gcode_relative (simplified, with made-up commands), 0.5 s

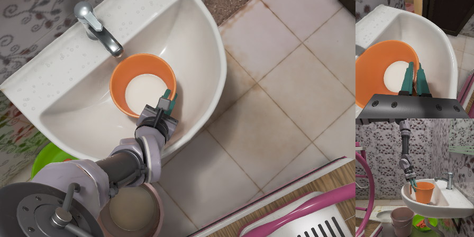R 192 -671 699, -50 -50 -71, -59 79 -13, 7. Camera 257 -504 1547, -7 -13 -99, -90 45 0

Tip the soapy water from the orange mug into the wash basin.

G91 G1 X-0.2 Y1.0 Z1.0 A0.0 B0.0 C0.0 S0.3
